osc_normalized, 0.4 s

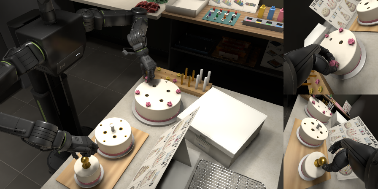R 501 -383 1058, 0 0 -100, 61 79 0, 44, tips 13 11 104, 20 67 105, 5 68 105, -8 34 56, -18 32 50. L 479 143 1032, 0 0 -100, -92 39 0, 19, tips 13 -22 104, 20 -53 105, 5 -54 105, -8 -36 47, -18 -35 43. Base. Camera 949 -733 1811, -37 64 -67, 88 48 -2

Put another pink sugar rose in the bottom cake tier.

[0.000, 0.000, 0.000, 0.000, 0.000, 0.000, -0.08, 0.000, 0.000, 0.000, 0.000, 0.000, 0.000, 0.000, 0.000, 0.000, 0.000, 0.000, 0.000, 0.000, 0.000, 0.000, 0.002, -0.001, -0.060, 0.000, 0.000, 0.000, 0.91, 0.000, 0.000, 0.000, 0.000, 0.000, 0.000, 0.000, 0.000, 0.000, 0.000, 0.000, 0.000, 0.000, 0.000, 0.000, 0.000, 0.000, 0.000]
